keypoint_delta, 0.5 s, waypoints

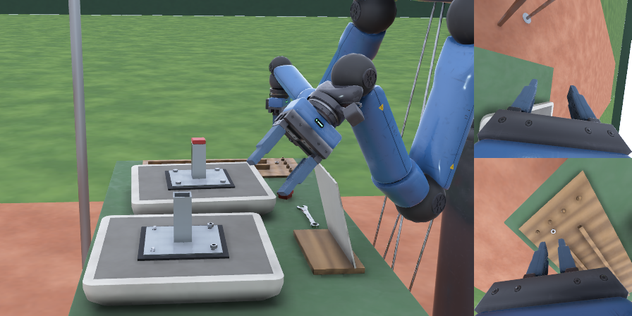R 150 465 2188, 0 100 0, -38 -1 -92, 23. L 57 275 982, -63 64 -45, -71 -71 -2, 60. Base. Camera 587, 0 25 97, 100 -1 0

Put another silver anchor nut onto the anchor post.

R497562500502501500502501500 L500551500 B500500500
